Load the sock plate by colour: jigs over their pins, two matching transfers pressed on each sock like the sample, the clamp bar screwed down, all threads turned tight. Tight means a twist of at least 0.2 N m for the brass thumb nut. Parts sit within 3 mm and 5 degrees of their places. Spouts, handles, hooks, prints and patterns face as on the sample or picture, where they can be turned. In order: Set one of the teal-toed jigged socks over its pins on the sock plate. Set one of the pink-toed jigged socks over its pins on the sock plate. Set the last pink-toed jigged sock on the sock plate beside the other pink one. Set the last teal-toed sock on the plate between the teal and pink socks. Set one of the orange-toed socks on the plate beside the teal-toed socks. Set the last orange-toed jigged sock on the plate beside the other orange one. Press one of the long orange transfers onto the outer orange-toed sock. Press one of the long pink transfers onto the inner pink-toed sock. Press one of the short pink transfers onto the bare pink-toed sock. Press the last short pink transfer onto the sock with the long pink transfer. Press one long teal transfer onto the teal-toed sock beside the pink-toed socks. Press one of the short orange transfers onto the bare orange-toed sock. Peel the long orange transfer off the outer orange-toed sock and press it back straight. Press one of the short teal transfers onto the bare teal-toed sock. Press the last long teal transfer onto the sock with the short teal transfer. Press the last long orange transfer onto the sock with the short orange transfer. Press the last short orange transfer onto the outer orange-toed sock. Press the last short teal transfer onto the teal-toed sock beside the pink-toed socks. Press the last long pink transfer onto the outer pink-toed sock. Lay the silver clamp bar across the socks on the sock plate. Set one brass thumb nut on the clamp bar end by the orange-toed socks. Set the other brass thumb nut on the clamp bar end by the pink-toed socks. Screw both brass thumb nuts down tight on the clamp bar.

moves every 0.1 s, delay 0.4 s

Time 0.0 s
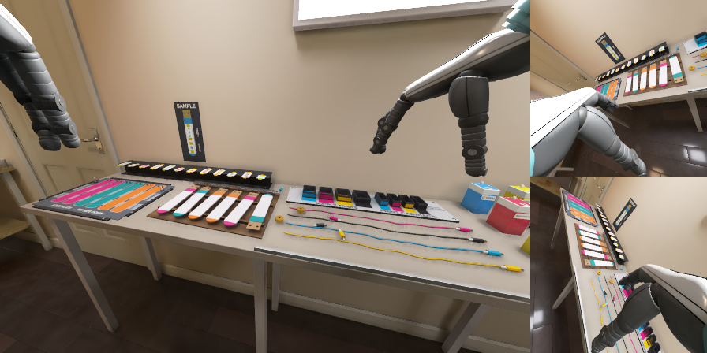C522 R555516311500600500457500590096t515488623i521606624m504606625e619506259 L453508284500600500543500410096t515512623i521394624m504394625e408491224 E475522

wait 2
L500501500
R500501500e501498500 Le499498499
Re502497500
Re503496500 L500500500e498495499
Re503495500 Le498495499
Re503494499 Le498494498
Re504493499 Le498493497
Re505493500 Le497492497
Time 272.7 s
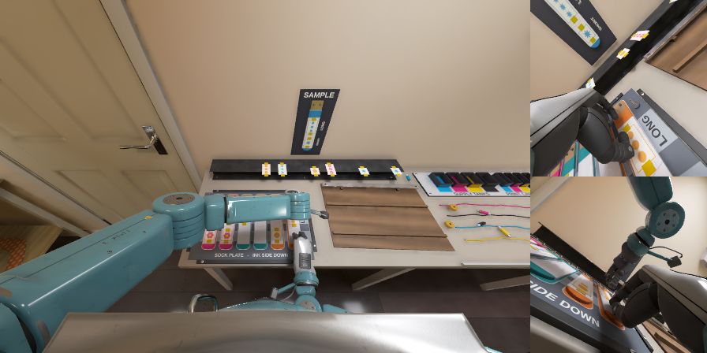C550 R526652308500570572513429569000t513544618i520552626m506545565e587609233 L525650336500600500500500400016t517475607i517431608m506456574e457582291 E500550

L500506500
Rt501498502 L500506500
L500506500
L500505500
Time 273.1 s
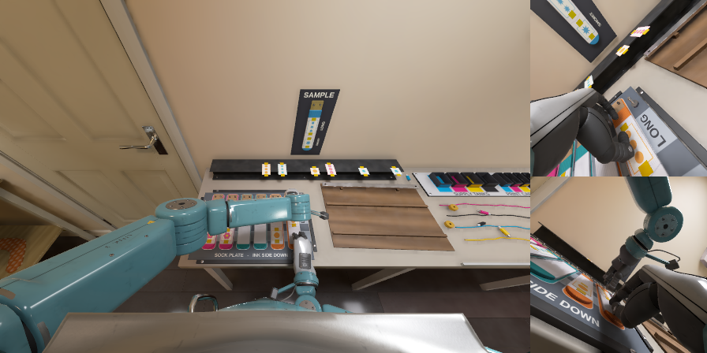C550 R526652308500570572513429569000t513544618i520552626m506545565e587609233 L525653337500600500502500400016t517475607i517431608m506456574e458584289 E500550

L500504500
R500500500 L500500500
hold
hold
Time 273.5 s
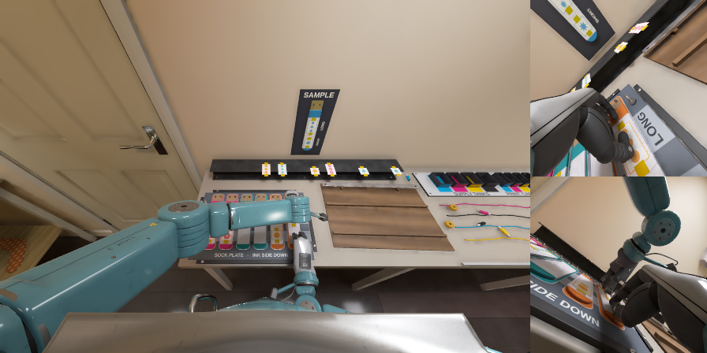C550 R526652308500570572513429569000t513544619i520552626m506545565e587609233 L525655337500600500502500400016t517475607i517431608m506456574e460585288 E500550

hold
hold
hold
Ri499498500 Lt500499500i500502500
Ri499498499 Lt500496500i500505500
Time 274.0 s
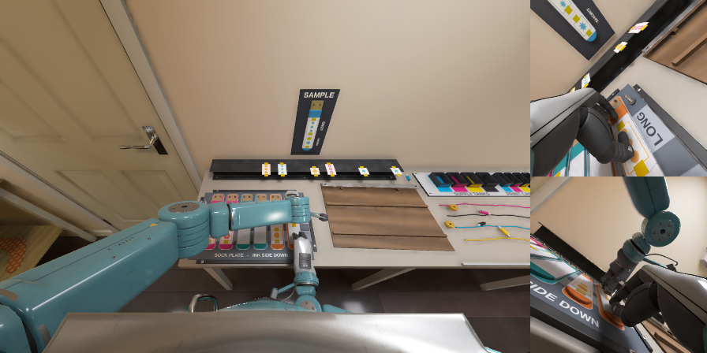C550 R526652308500570572513429569000t513544619i520552626m506545565e587609233 L525655337500600500502500400016t517475607i517431608m506456574e460585287 E500550

Rt501499501
Rt501496501i500501500 Lt500496500i500505500
Rm500500502 Li500505500
Rt501496501i500502501 Lt500498500i500505500
Rt501497501m500499503 Lt501498500i501505500
Rt501499501i500499500m500500501 Lt501497500i501505500
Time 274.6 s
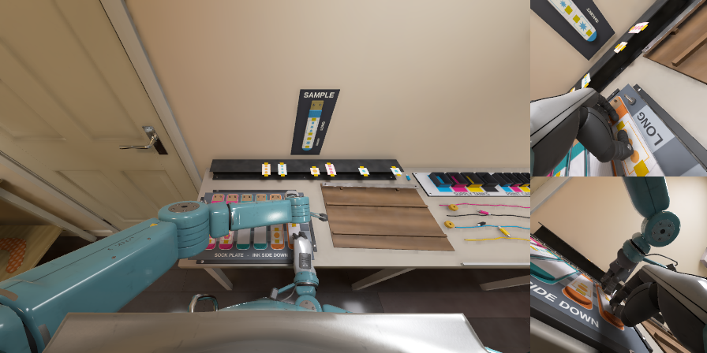C550 R526651308500570572513429569000t513543620i519551626m506545565e587609233 L525655337500600500502500400011t517472607i517435608m506456574e460585287 E500550

Rm500500499 Lt500497500i500503500
Lt500496499i500500499
Rm500500498 L500501499t500496499
hold
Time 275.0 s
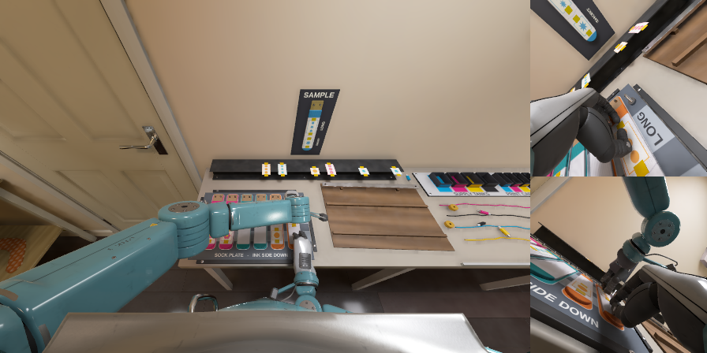C550 R526651308500570572513429569000t513543619i519553626m506544567e587609233 L525655337500600500502500400005t518468607i518441609m506456574e460585287 E500550

Lt500497500
Rm500500499
Lt500498500
Lt500498500
hold
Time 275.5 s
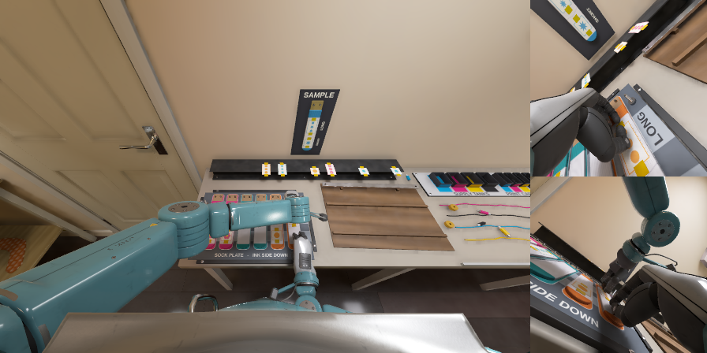C550 R526651308500570572513429569000t513543619i519552626m506544565e587609233 L525655337500600500502500400000t518463606i518440608m506456574e460585287 E500550

hold
Lt500497500
hold
Lt500497500
L500501500t500501500
Lt500500499i501503499m500500498
Lt500499498i501504498m500500497
L500502500m500500497
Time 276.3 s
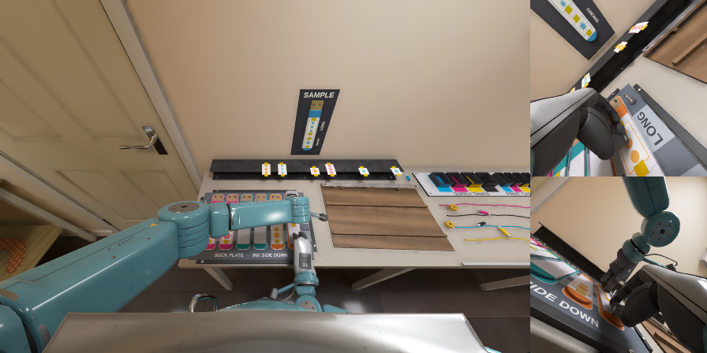C550 R526651308500570572513429569000t513543619i519552626m506544564e587609233 L525655337500600500502500400000t518459606i518440608m506456574e460585287 E500550

Lm500500497
Li500503499m500500497
Lm500500497
Lm500500497
Lm500500497
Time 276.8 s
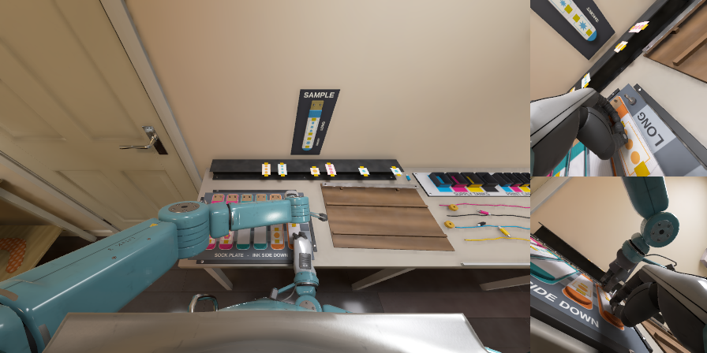C550 R526651308500570572513429569000t514543619i519552626m506544564e587609233 L525656337500600500502500400000t518458605i519442607m506456571e460585287 E500550

Lm500500497
hold
Lm500499498
hold
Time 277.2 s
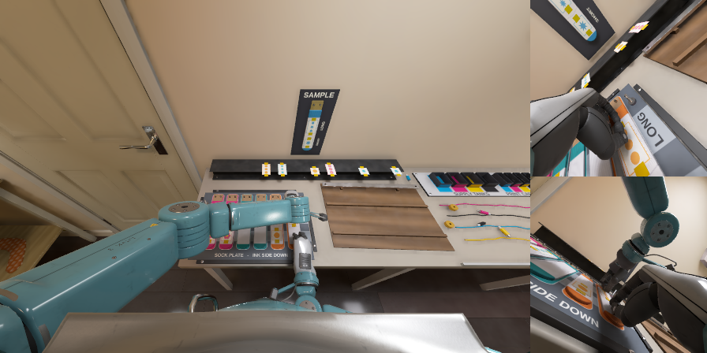C550 R526651308500570572513429569000t514543619i519552626m506544564e587609233 L525656337500600500502500400000t518457604i519442607m506456568e460585287 E500550

hold
L500502498
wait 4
Rt500498500i500499500
hold
L500501498
hold
L500502499
hold
Rt500499501
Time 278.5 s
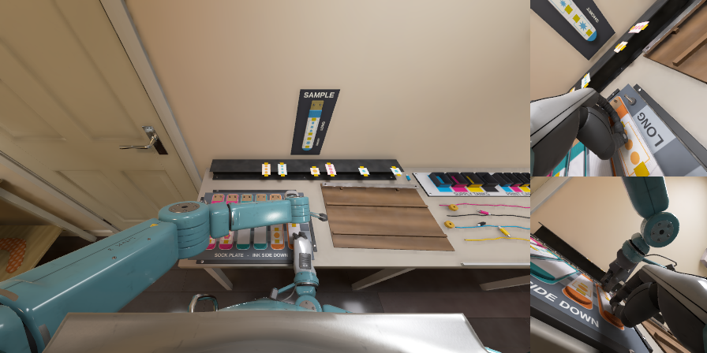C550 R526652308500570572513429569000t514543619i519552626m506544564e587609233 L525655337500600500502500400000t518457604i518442607m506455564e460585287 E500550

L500501498
Ri500498499
hold
hold
L500502498
Ri500498500
hold
Rt501499501
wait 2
